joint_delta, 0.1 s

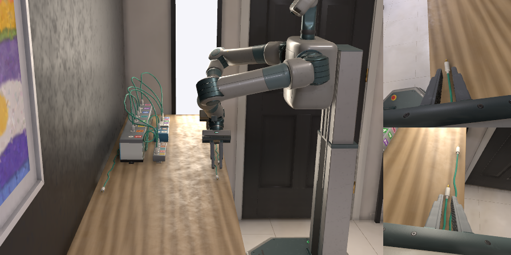R joints 82 42 -124 118 60 -101 -4, 455 -395 48, 0 -65 -76, -100 0 0, 19. L joints 81 8 -121 105 80 -102 12, 454 148 48, 1 66 -75, 100 -1 0, 22. Torso joints 781. Base. Camera 596 2140 827, -1 -96 -29, -100 1 1

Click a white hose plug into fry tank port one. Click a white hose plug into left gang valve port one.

R479502478461474499494500 L481504470480480496493500 B500500500
